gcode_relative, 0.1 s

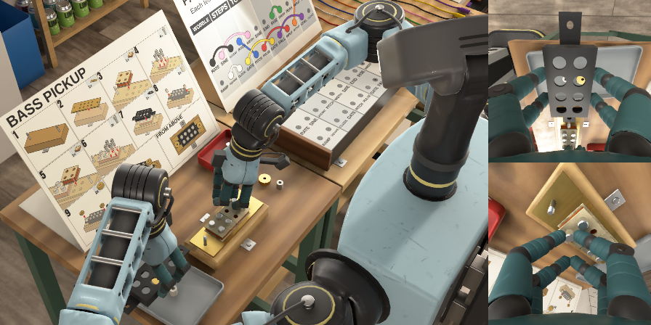R 415 -31 69, 18 18 -97, -71 70 0, 7, tips 18 -11 130, 19 12 130, -19 7 129, -19 -6 128. L 393 192 100, 0 0 -100, 100 1 0, 48, tips 19 32 130, 19 -32 131, -19 -32 131, -19 32 131. Base. Camera -73 584 1016, 40 -55 -73, -80 -60 1

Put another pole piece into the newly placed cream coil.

T1 G91 G1 X0.0 Y0.0 Z0.0 A0.0 B0.0 C0.0 S0.0
T1 M100 (thumb) 0.0 -1.7 0.8
T1 M100 (index) 0.0 2.1 1.3
T1 M100 (middle) 0.0 1.1 0.6
T1 M100 (ring) 0.0 -1.2 0.7
T2 G91 G1 X0.0 Y0.0 Z0.0 A0.0 B0.0 C0.0 S33.4
